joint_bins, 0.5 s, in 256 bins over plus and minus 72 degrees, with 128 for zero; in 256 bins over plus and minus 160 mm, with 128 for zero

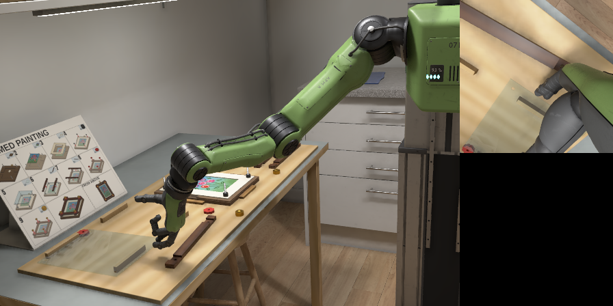R joints 33 37 60 -88 -109, 490 -619 110, -1 -93 -36, -1 36 -93, 96, tips 15 -12 123, 23 101 126, 6 106 126, -10 40 66. Torso joints 737. Base. Camera 1464 126 648, -84 -44 -30, -44 89 -7

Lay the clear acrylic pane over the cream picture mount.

132 127 119 132 130 255 128 128 128 128 128 128 128 128 128 128 128 128 128 128 128 128
